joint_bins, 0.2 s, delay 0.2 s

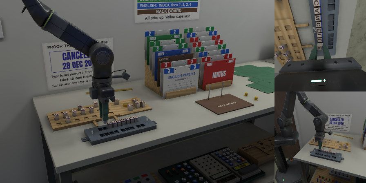R joints 34 47 80 0 54 -10, 471 -356 916, -1 0 -100, -40 -92 0, 19. Torso joints 481. Base. Camera -112 -1001 1343, 72 60 -36, 64 -77 0

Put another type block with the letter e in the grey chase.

128 128 128 128 128 128 0 128 128 128 128
